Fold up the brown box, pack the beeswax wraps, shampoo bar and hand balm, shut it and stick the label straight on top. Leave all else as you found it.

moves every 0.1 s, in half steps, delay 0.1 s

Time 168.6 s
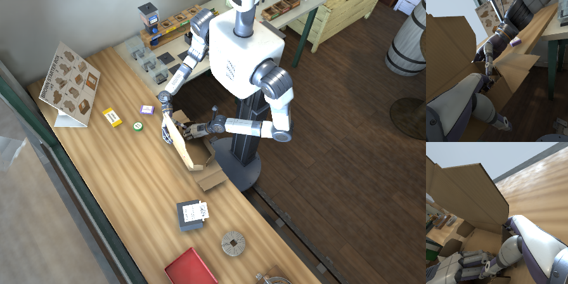C560 R455854464572536441433517428096t515488623i519597626m504606625r487607622l471604602e483796566 L479864472484597520599515507091t515506625i521400625m504401625r488399622l472401605e588803440

hold
Lt500500499
Ri502494502
R496500500
R481500504 Lm499502501
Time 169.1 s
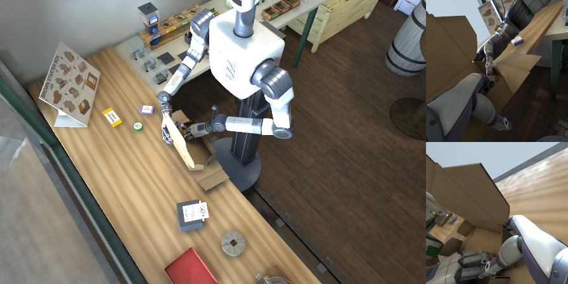C560 R455853464573537443434517427096t515488623i520598626m504606625r487607622l471604602e482796566 L479864473483597519598516509090t515506624i521400626m504401625r488399622l472401605e588802443

R463500517i501494501
R447496540i501497500 Lm499502501
R440488561i500501500
R438476579i500509498
R447460587500498500500i499511497 L508506498t499498501i500501500m498504502r500502500l500499500
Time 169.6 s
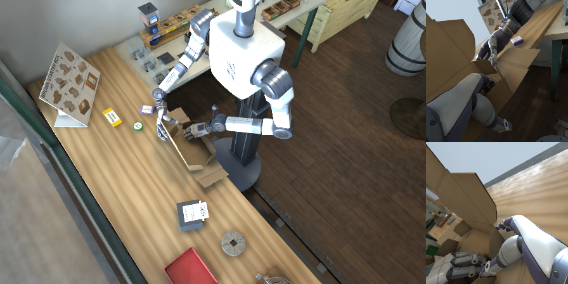C560 R446852471574537443435517426096t515488623i522593627m504606625r487607622l471604602e478795567 L479864473483597519598515509091t515506624i521400626m504400625r488399622l472401605e588802443

R461442589501496503500i499509497 L517486496500500493500
R478436590497488508500e488448568 L528470482497494493500t500497500i500510500m499512500r500510500l500510504
R495440594494476517500 L541464465492486495500t500499500i500511500m501509499r500512500l500508503
R510452596491464530500 L553468446484478495500t500501500i500511500m501509499r500512500l500508503
R521464591489454536500 L558474437479472496500i500510500m501512500r500512500l500512501e564466545
